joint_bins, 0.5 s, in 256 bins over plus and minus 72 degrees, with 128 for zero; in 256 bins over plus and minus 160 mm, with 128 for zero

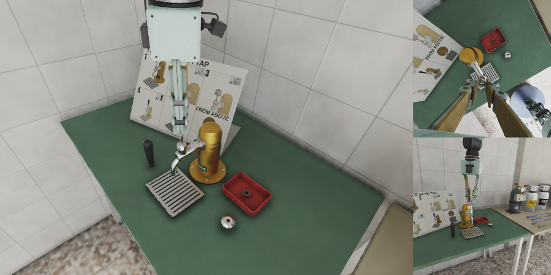R joints -20 38 97 0 44 -120, 780 280 248, 0 0 -100, -63 -77 0, 22. Torso joints 161. Camera 537 -63 558, 53 55 -65, 75 -66 4

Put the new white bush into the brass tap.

128 129 129 128 127 128 27 128
